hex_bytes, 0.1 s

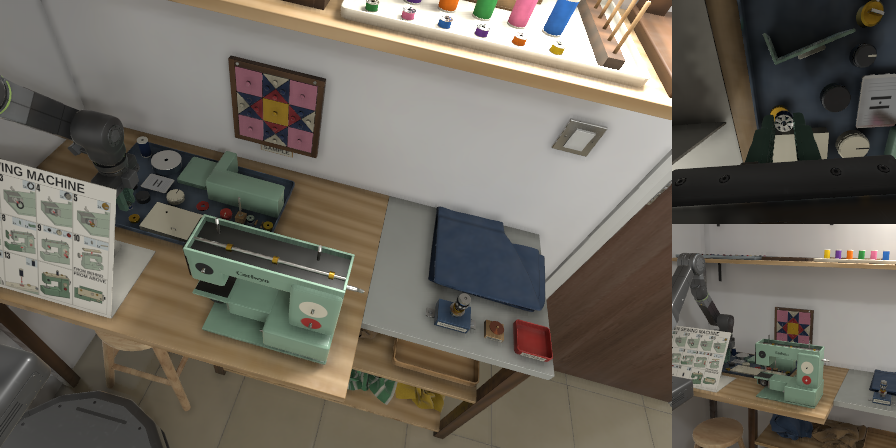R -430 825 702, -2 100 1, 22 -1 97, 19. Base. Camera 892, 9 77 63, 99 -12 0

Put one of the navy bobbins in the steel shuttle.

6D981D7927BD855825DE0800800800
